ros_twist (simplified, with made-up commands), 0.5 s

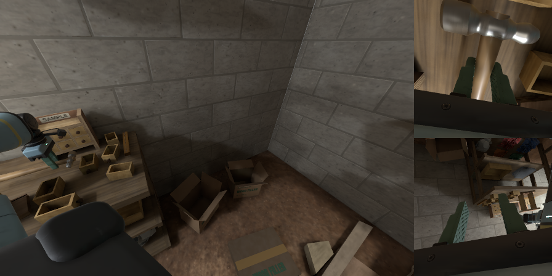R 469 -379 1098, -6 76 -64, -100 -8 1, 44. L 220 864 880, 2 0 -100, -50 -87 -1, 23. Base. Head 31 35. Camera 189 46 1330, 71 42 -57, 51 -86 0

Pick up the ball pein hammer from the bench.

right_twist: {linear: {x: 0.000, y: 0.000, z: 0.000}, angular: {x: 0.00, y: 0.00, z: 0.00}}
right_gripper: {position: 0.044}
left_twist: {linear: {x: -0.001, y: 0.000, z: 0.026}, angular: {x: 0.00, y: 0.00, z: 0.00}}
left_gripper: {position: 0.000}
cmd_vel: {linear: {x: 0.000, y: 0.000}, angular: {z: 0.000}}
head: {pan: 0.00, tilt: 0.00}
